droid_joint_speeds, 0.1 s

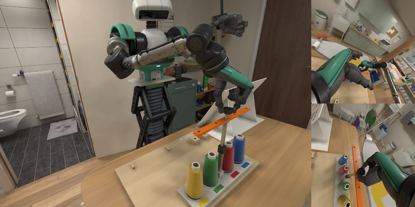R joints 69 26 -48 57 77 -75 -38, 626 -145 284, 0 -1 -100, 53 85 -1, 12, tips 16 27 124, 15 63 126, 6 45 63, -10 43 56, -22 42 50. L joints 41 26 -17 127 49 -73 91, 468 25 531, 16 -94 -29, -98 -18 4, 96, tips 15 12 123, 21 -106 124, 4 -106 125, -13 -107 122, -28 -104 102. Torso joints 428. Base. Camera 842 -545 464, -78 51 -36, 56 83 -5

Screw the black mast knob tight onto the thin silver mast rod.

[-0.03, 0.01, 0.00, 0.03, -0.01, 0.02, 0.01, 1.00, 0.000, 0.000, 0.000, 0.000, 0.000, 0.000, 0.000, 0.000, 0.000, 0.000, 0.000, 0.000, 0.000, 0.000, 0.000, -0.01, 0.01, 0.02, 0.00, 0.02, 0.01, -0.01, 0.00, 0.000, 0.000, 0.000, 0.000, 0.000, 0.000, 0.000, 0.000, 0.000, 0.000, 0.000, 0.000, 0.000, 0.000, 0.000, 0.000, 0.000, 0.000, 0.00]
